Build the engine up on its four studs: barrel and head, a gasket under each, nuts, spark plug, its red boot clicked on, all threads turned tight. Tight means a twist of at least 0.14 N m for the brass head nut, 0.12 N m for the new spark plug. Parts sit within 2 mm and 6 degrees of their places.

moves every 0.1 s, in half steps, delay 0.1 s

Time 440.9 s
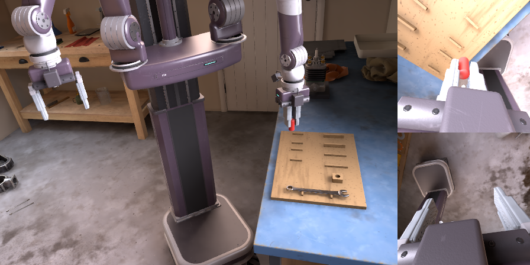C531 R401586443500600501407501462094e419487495 L560642493500600499403500478018e550517507

L547456615
L549456614
L549456614
L551456616500500500500
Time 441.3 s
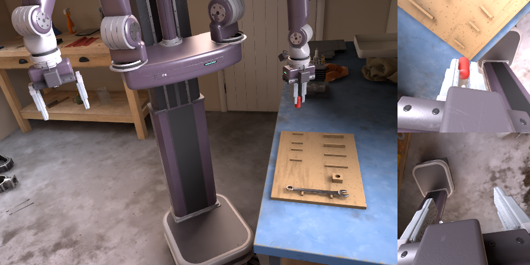C531 R401586443500600501407501462094e419487495 L571633516500600499403500477018e558508526

L551456616
L549456614
L549456614
L551456614
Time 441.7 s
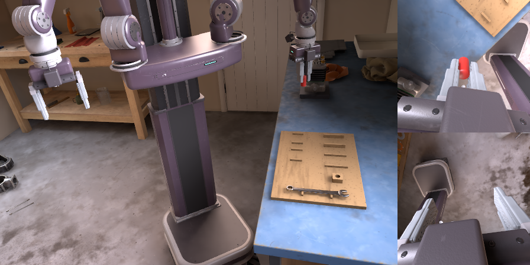C531 R401586443500600501407501462094e419487495 L582624540500600498403499477018e560501545

L551456616
L549458614
L551458614
L551464614
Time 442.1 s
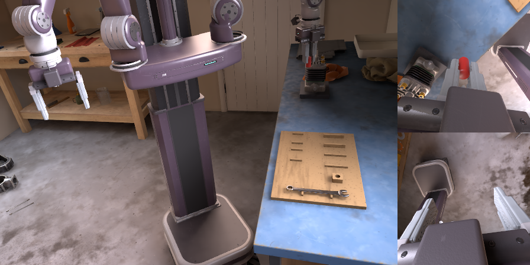C531 R401586444500600501407501462094e419487495 L593615563500600499403500478018e559497560

L548474612
L547486611
L549496608
L547504604
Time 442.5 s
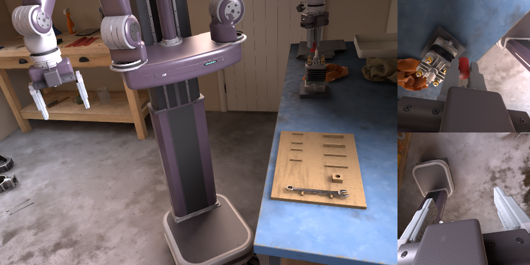C531 R401586444500600501407501462094e419487495 L604610586500600499403499478018e562499571

L543512599
L535518581
L525522559
L513514531
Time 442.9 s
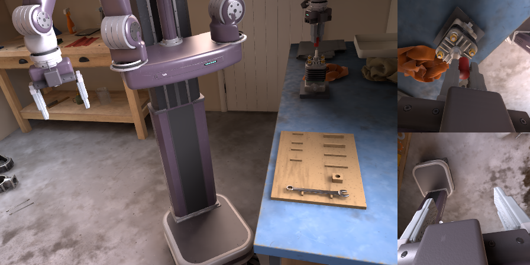C531 R401586444500600501407501462094e419487495 L613612606499600499403499478018e568508582

hold
hold
hold
hold
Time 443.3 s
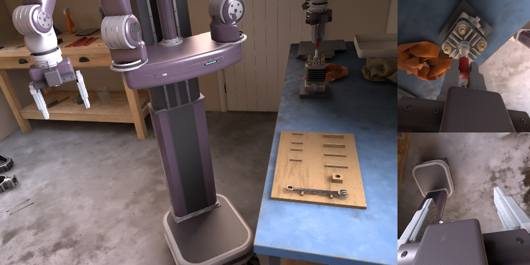C531 R401586444500600501407501462094e419487495 L615614610500600500403500478018e569511585

hold
hold
hold
L497498497
hold
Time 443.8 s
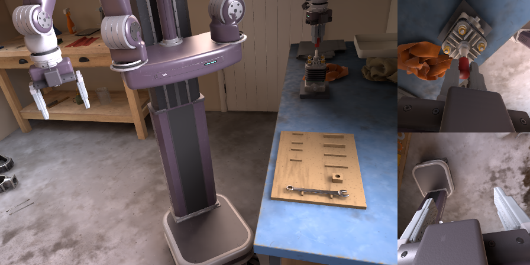C531 R401586444500600501407501462094e419487495 L615614610500600500403500478018e569511585

hold
hold
L500514500
L500530500
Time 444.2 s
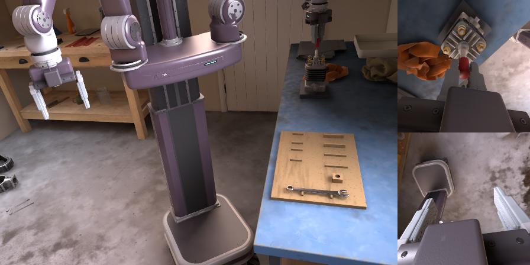C531 R401586444500600501407501462094e419487495 L615614609500600500403500478018e569511584

L499536498
L499530498
L500516500
hold
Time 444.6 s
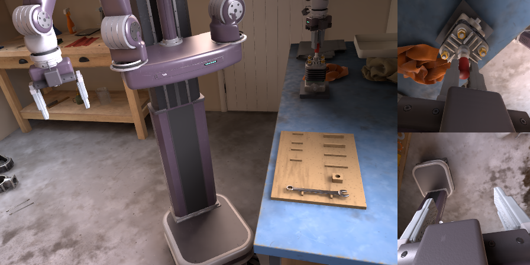C531 R401586444500600501407501462094e419487495 L615621609500600500403500478018e572515586

hold
hold
L497500499500500500510
L497500499500500500507
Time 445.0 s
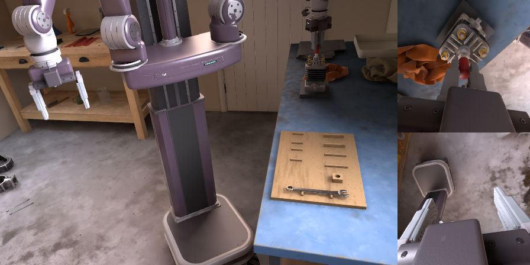C531 R401586444500600501407501462094e419487495 L615621609500600500403500478018e572515586

hold
L498484501
L497472499
L497466499
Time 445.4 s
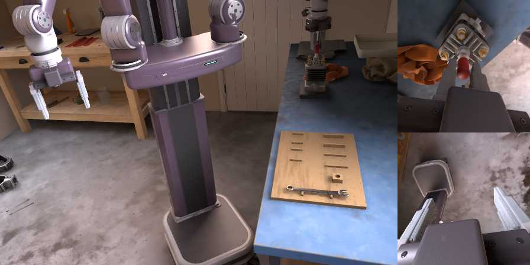C531 R401586444500600501407501462094e419487495 L615621610500600500403500478025e571515586

L499470498
L499480498
hold
L498498501
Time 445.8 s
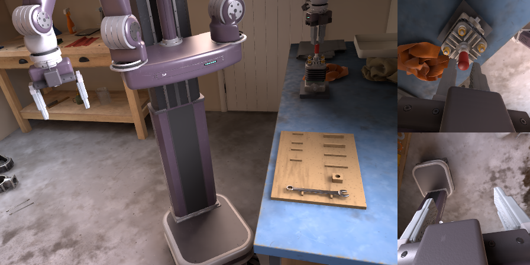C531 R401586444500600501407501462094e419487495 L615615609500600500403500478025e570511585

L498500501500500500475
hold
hold
hold
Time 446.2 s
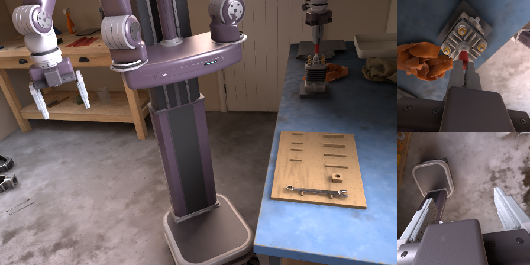C531 R401586444500600501407501462094e419487495 L615615610500600500403500478000e570511585

hold
L499506498
L499514498
L497518499
L497522499
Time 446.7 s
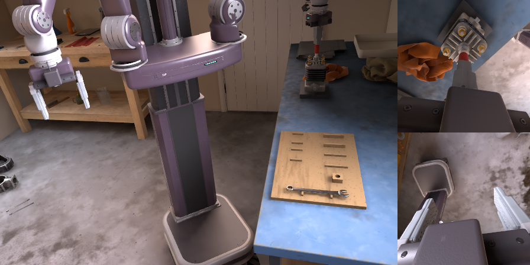C531 R401586444500600501407501462094e419487495 L615616609500600500403500478000e570512585

L497532499
L498538501
L498538501
L500538500
